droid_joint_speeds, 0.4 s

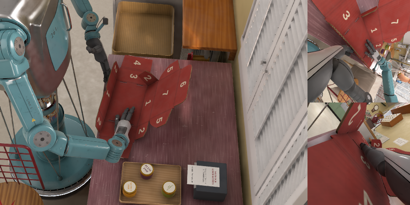R joints 19 27 -37 62 104 -52 -111, 396 -141 725, 18 34 -93, 6 93 35, 30, tips 55 104 74, 26 143 97, 5 153 102. L joints -7 49 -48 112 115 -16 52, 247 54 893, 4 -98 22, -46 17 87, 96, tips 15 36 106, 21 -131 106, 4 -131 108. Torso joints 381. Base. Camera 513 -1057 2224, -1 59 -81, 99 11 6

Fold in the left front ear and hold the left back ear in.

[0.00, 0.00, 0.00, -0.01, 0.00, 0.00, 0.00, 0.70, 0.005, -0.003, 0.000, 0.004, -0.002, 0.002, -0.001, -0.004, 0.001, -0.38, 0.09, 0.55, -0.18, -0.02, -0.62, -1.29, 0.00, 0.000, 0.000, 0.000, 0.000, 0.000, 0.000, 0.000, 0.000, 0.000, 0.000, 0.000, 0.000, 0.000]
